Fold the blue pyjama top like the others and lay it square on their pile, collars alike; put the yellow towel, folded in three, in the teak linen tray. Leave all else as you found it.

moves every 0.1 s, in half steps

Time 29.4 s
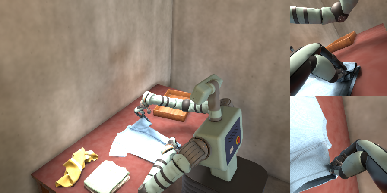C530 R494767631521593530403515520000t513526604i518538604m504537604e575746631 L551787577536579550509550414000t511471603i517466602m503464605e502774471

R485504476509500493500
R478508469509500493500
R478510467509500493500
R480512466509500495500
R480512468509500495500
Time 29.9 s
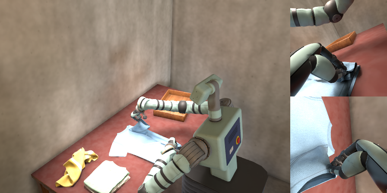C530 R488770624527589537405520522000t513526604i518538604m504537604e567744623 L551787577536579550509550414000t511471603i517466603m503464605e502774471

R482514472509500495500
R483514474509500495500
R485516476509500495500
R487516477509500495500
R487514479507500495500
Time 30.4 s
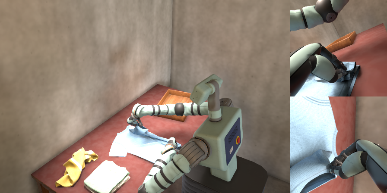C530 R483775617533583545406524525000t513526604i518538604m504537604e561743614 L551787577536579550509550414000t511471603i517466602m503464605e502774471

R490514481505498495500
R492512485505498495500
R494512487506500497500
R496510488506500497500
R497508490
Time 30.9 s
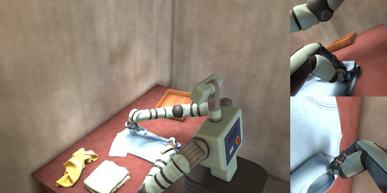C530 R481779613536579549407526526000t513526604i518537604m504537604e557742607 L551787577536579550509550414000t511471603i517466602m503464605e502774471

R497506490502500500500
R499506492504500499500
R499506492504500498500
R499504494
R501502496502500500500
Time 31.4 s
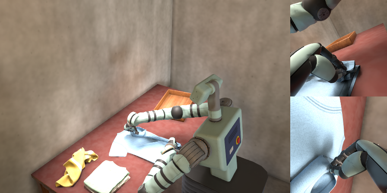C530 R479782611538577552408528527000t513526604i518537604m504537604e555741603 L551787577536579550509550414000t511471603i517466602m503464605e502774471

R502500498
hold
hold
R502498498 L502498500
R499500494 L500498498
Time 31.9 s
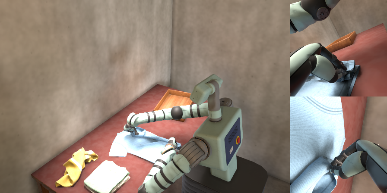C530 R478783611538576552408527527000t513526604i518537604m504537604e555741602 L551787577536579550509550414000t511471603i517466602m503464605e502774471

R495500491498500500500 L499496496
R493500489 L499496494
R492502485498500502500 L499498494
R494502487 L499498494
R494500487498498502500 L499498496
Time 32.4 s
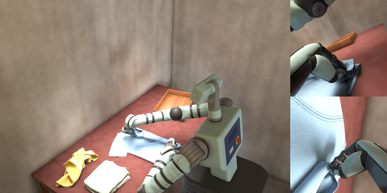C530 R475784607537577551407527526000t513526604i518537604m504537604e553739596 L550787575536579550509550414000t511471603i517466602m503464605e502773469

R494500489 L499496496
R495502491498500502500e492484483 L499496496
R497500492e492482487 L499498496
R499496496498500502500
hold
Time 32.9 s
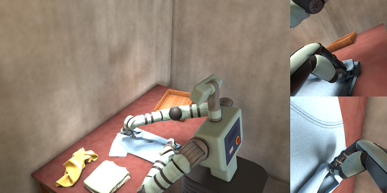C530 R473785605536578550407526526000t513526604i518537604m504537604e551736593 L549787574536579550509551414000t511471603i517466602m503464605e501772468

hold
hold
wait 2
R506496501
hold
R506496499
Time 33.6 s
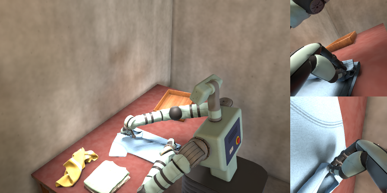C530 R473785605536579550407526526000t513526604i518537604m504537604e551736594 L549787574536579550509550414000t511471603i517466602m503464605e501772468

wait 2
Rt503530487m501491495 Lt505474489m501508494
Rt502522492i499491495m500499498 Lt504482493i499505496m501500497
Rt500505498i500510502m500513501 Lt502498499i501488502m500484502
Rt500493500i501521502m500524503 Lt501511502i501480503m500481501
Rt500490500i501520501m500520501 Lt501514502i500479502m499480500
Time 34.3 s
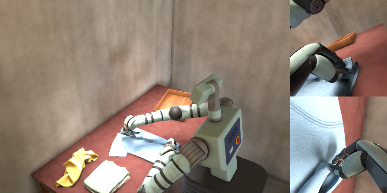C530 R474785605536579550407526526005t513529603i517545605m503547605e552736594 L549787574536579550509550414003t512470603i518456604m504452606e501772468

Rt500487501i501517500m500514500 Lt501514502i499481501
Rt500494501i500508500 Lt501506501i499490500
Ri500503500 Lt500502500i500496500
hold
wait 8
R508488503496500502500t500496500i500504500m500504500 L502492502t500505500i500495500m500495500
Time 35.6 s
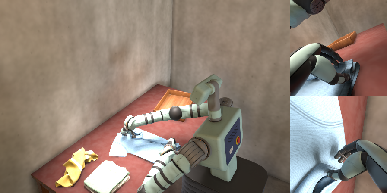C530 R474785605536579550407526526031t513518605i518561605m503561605e551736594 L549787574536579550509550414030t512482605i518439605m503439605e501772468

R511476507494500503500t500490500i500510500m500509500 L502486502498502502500t500510500i500490500m500490500
R513470510493500505500m500509500 L502484500497502504500i500491500
R515468510493500507500 L502482500495502507500
R515466510491500507500 L500482500495502507500
R516466512491500505500 L498480500495502507500
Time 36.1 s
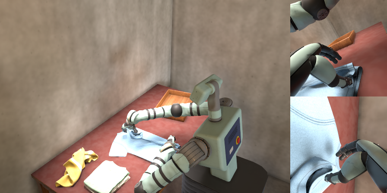C530 R476778607531584545406523524050t513508605i518570605m503570605e555737605 L549783574533582547506548412049t512491605i518430606m503430605e497769471

R518470514489502507500 L498478500495502507500
R520476514489500507500 L498476500493504507500
R524484517489498506500 L494476501493504507500
R525488519489498506500 L490476501493502509500
R529490518491498505500 L482472500492502513500
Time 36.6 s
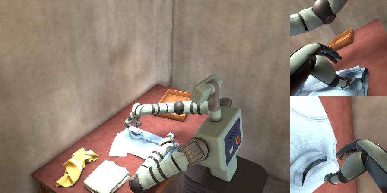C530 R480773610526589537404520521050t513508605i518571605m503571605e561740616 L546779574529586541501543410050t512492605i518430606m503429605e491761476

R531490518491496505500 L472470502492502515500
R533492520491496505500 L456468504492502517500
R535490522489496506500 L442468503490502517500
R537490521489496506500 L434470504490502517500
R539492523489496507500 L428472507492502517500
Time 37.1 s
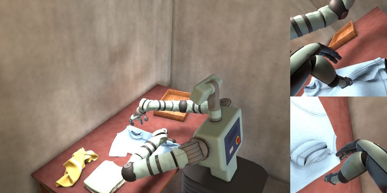C530 R488771616520594529402516515050t513508605i518571605m503571605e570744627 L534771574517593533493535407050t512492605i518430606m503429605e483741477

R543492523489496506500 L429474509492502517500
R545492522489496506500 L429480511490502517500
R547494522489496506500 L435488510492500513500
R547494522489496506500 L441494512495498507500
R547494522491496505500 L443498513494496503500
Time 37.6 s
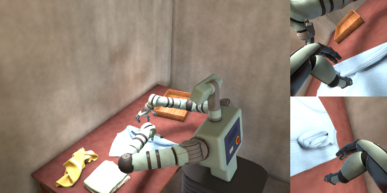C530 R501770623511598518401510509050t513508605i518571605m503571605e584749637 L512767577504597525488526404050t512492605i518430606m503429605e480727475

R549494524491496505500 L445498513496494502500
R549494524489498506500 L445498513496494502500
R549496522488498504500 L447498515496496501500
R547496520490496503500 L451500514496496501500
R547496520493496505500 L453502514e498492514
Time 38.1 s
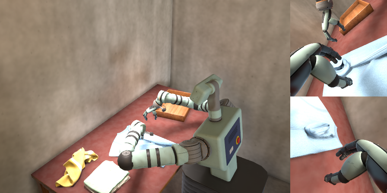C530 R512770628506599510400506506050t513508605i518571605m503571605e599752644 L498767580503598522492522403050t512492605i518430606m503429605e480724477

R545496518493496505500 L457500514496496502500
R543496519492498503500 L461500513
R541496517492498503500 L463502513498496500500
R538496515492498503500 L465502511498496500500
R536496513494498503500 L469502510
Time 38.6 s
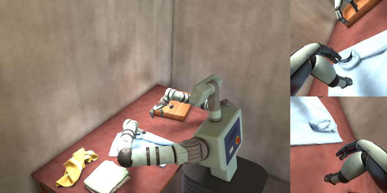C530 R523769634502600503400502502050t513508605i518571605m503571605e613754648 L486769584502598519495519402050t512492605i518430606m503429605e480723480

R532498512496498502500 L475502509498498502500
R517498506 L487500506
R506496501
hold
hold
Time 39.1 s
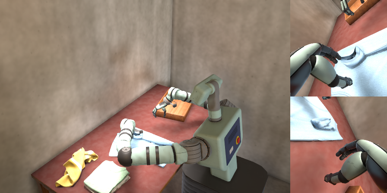C530 R528769636500600501400500501050t513508605i518571605m503571605e618754648 L481769586501598518495518402050t512492605i518430606m503429605e480724482

hold
hold
R500498498 L502496498
L501496496
R500498498
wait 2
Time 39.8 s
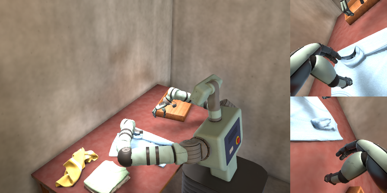C530 R528770636500600501400500501050t513508605i518571605m503571605e618754648 L481769585501598518495518402050t512492605i518430606m503429605e480724482

R501498496500498500500
R508502471502484500500
R525516412504450498500e506498501
R555530348506412497500e515490504
R590536311502390498500e521490505
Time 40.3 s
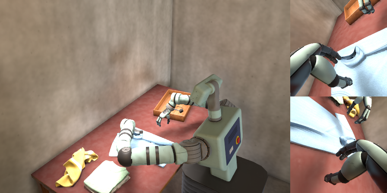C530 R537775612500600505411503455050t513508605i518571605m503571605e620753649 L481769586501598518495518402050t512492605i518430606m503429605e480723482

R612532320494394499500e519492504
R596520371490422497500e515496504
R554508437492460497500e506498501
R518500482 L500498500
hold
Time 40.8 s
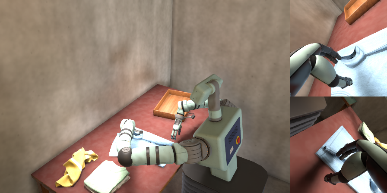C530 R553779589500600501441500419050t513508605i518571605m503571605e623752650 L481770586501598518495518402050t512492605i518430606m503429605e480723482

R502498498
Lt500498500
L503498510498502500500t500496500i500501500
L505500526496504501500t501491499i500504499m500502500
L505504538496506501500t500498500i500501500m500501500
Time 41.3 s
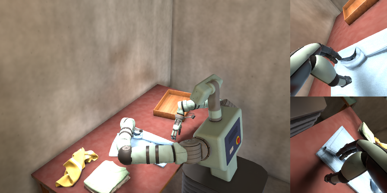C530 R554779589500600500441500419050t513508605i518571605m503571605e623752650 L482770589501599516493516401043t513487604i518432605m503430605e480724486

L506506544494508501500t500493500i500505500m500503500
L506508548492510501500t500504500i500500501m500501500
L506510548492512503500
L506512544492512503500i500498500
L503514540492512503500t500502500
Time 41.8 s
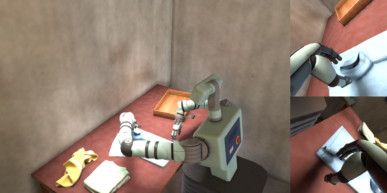C530 R554779589500600500441500419050t513508605i518571605m503571605e623752650 L482774602502600508482508402045t513489604i518432606m503431605e482727502

L504518530494510503500
L502520518494508503500
L501520508496506502500
L501520504
L500522502500500500500
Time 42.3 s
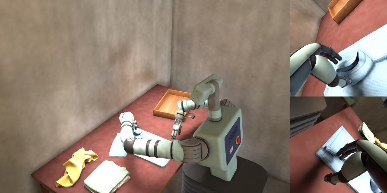C530 R554779589500600500441500419050t513508605i518571605m503571605e623752650 L482780607501600504476504403045t513489604i518432606m503431605e485730511

L500522500
L502520500
L502516500
L502510498
hold
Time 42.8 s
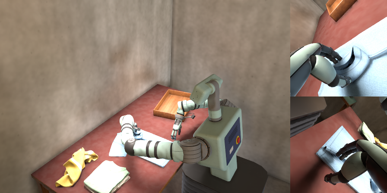C530 R554779589500600500441500419050t513508605i518571605m503571605e623752650 L482785607501600504477504403045t513489604i518432606m503431605e486734512

hold
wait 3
L502498498506500499500
L502500498510500499500
L499500496512500496500
L499502496510500497500
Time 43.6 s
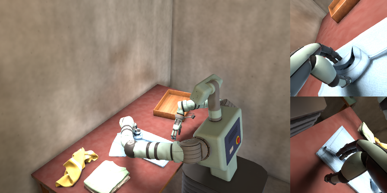C530 R554779589500600500441500419050t513508605i518571605m503571605e623752650 L482786607502600509477510403045t513489604i518432606m503431605e485736509

L502500498506500499500
hold
hold
hold
Lt500495500i500504500m500504500
Li500505500m500505500
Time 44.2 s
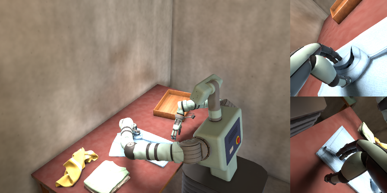C530 R554779589500600500441500419050t513508605i518571605m503571605e623752650 L482786607503599512477512404042t513488604i518433606m503433605e485737508

Lt500495500i500505500
Lt500496500i500506500m500505500
Lt500496500i500506500m500504500
Li500506500m500504500
Lt500496500i500506500m500504500
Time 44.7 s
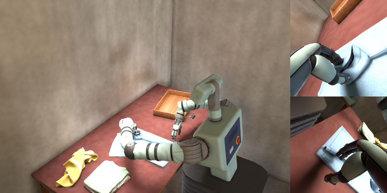C530 R554779589500600500441500419050t513508605i518571605m503571605e623752650 L482786607503599512477512404029t513482604i518442606m503440605e485737508

Lt500496500i500506500m500504500
Lt500496500i500506500m500504500
Lt500496500i500506500m500504500
Lt500496500i500506500m500504500
Lt500496500i500506500m500504500
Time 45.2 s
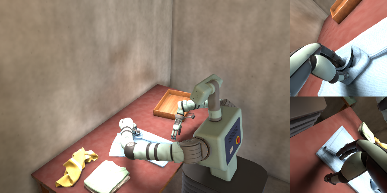C530 R554779589500600500441500419050t513508605i518571605m503571605e623752650 L482786607503599512477512404016t513477604i518450606m503446605e485737508

Lt500496500i500506499m500504500
Lt500496500i500507499m500504500
Lt499495500i500506499m500504500
Lt499495500m500505500
Lt500495500i500504499m500505500
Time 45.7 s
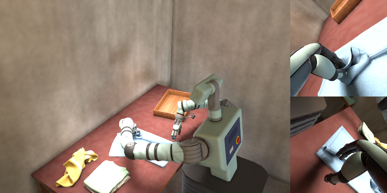C530 R554779589500600500441500419050t513508605i518571605m503571605e623752650 L482786607503599512477512404003t513471605i518458605m503452605e485737508

Lt500495500i500503499m500505500
Lt500494500m500505500
Lt500494499m500505500
Lt500492499i499503499m500505500
Lt500495499m500506500
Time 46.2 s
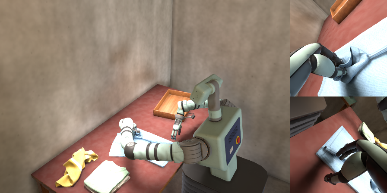C530 R554779589500600500441500419050t513508605i518571605m503571605e623752650 L482786607503599512477512404000t512469605i518458605m503457606e485737508

Lt500496499i499502500m500503500
Lt501486495i499507497m501505497
Lt503474489i498515493m501508495
Lt505465482i497521489m501511493
hold
hold
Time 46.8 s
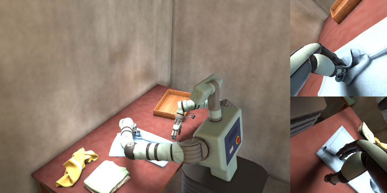C530 R554779589500600500441500419050t513508605i518571605m503571605e623752650 L482786607503599512477512404000t513464605i519458605m504461605e485737508

L502488498
L504480498502498500500m500509494
L504474498502496500500
L502472500
L504470501500496498500
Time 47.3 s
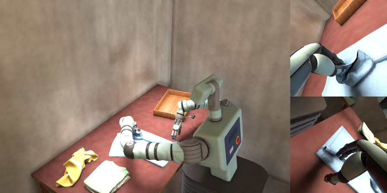C530 R554779589500600500441500419050t513508605i518571605m503571605e623752650 L483782607502599513478513403000t513464605i519458605m504461605e484735507

L506468501502496498500e497478504
L506468503502496500500e497478504
L507466505500496500500
L509468505500494500500
L511468509502494500500
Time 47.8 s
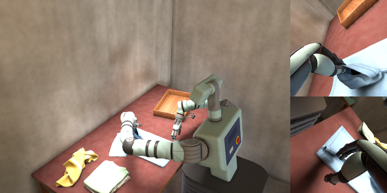C530 R554779589500600500441500419050t513508605i518571605m503571605e623752650 L484774609503599513483514402000t513464605i519458605m504461605e483729508

L516468514502496500500
L521470520500496500500
L523472525500494500500
L526474529500494500500
L528478531500494500500
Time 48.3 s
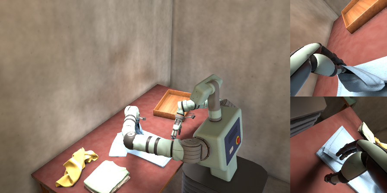C530 R554779589500600500441500419050t513508605i518571605m503571605e623752650 L489767616502599514488514402000t513464605i519458605m504462605e485724514

L526482529500494502500
L523486525500496502500
L523488523498496500500
L523488523496496501500
L521492521496496501500
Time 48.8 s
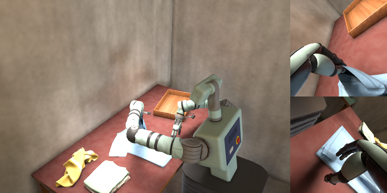C530 R554779589500600500441500419050t513508605i518571605m503571605e623752650 L495764624501599512492512401000t513464605i519458605m504462605e489720522

L519492520498496500500
L516494518498496500500
L516496514
L513496510498498500500
L507496505
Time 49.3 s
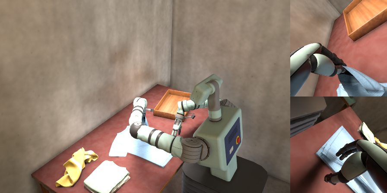C530 R554779589500600500441500419050t513508605i518571605m503571605e623752650 L500763629501600509495509401000t513464605i519458606m504462605e493719528

hold
L502496498
hold
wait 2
L501496496
hold
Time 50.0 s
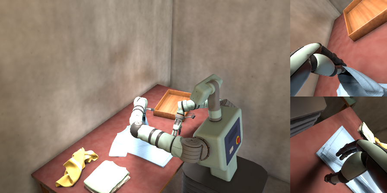C530 R554779589500600500441500419050t513508605i518571605m503571605e623752650 L500763629501600509495509401000t513464605i519458606m504462605e493719529

L499496496
hold
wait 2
L497498490504500499500
L491498481508500501500
L487498475510500501500
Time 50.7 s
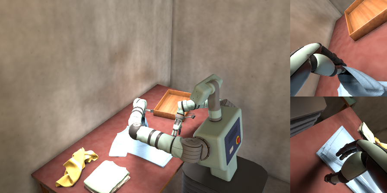C530 R554779590500600500441500419050t513508605i518571605m503571605e623752650 L498763627500599513495513401000t513464605i519458606m504462605e491719526

L487500475510500499500e482506470
L487502475512500498500
L484504472514500498500
L482506470514500498500
L482508470514500498500
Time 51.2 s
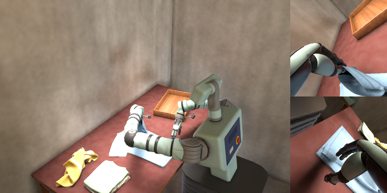C530 R554779589500600500441500419050t513508605i518571605m503571605e623752650 L494765621501597525496525403000t513464605i519458606m504462605e486723515

L482510468516500500500
L481512466518500500500
L481516466518500498500
L481520466520500497500
L482524468520500497500
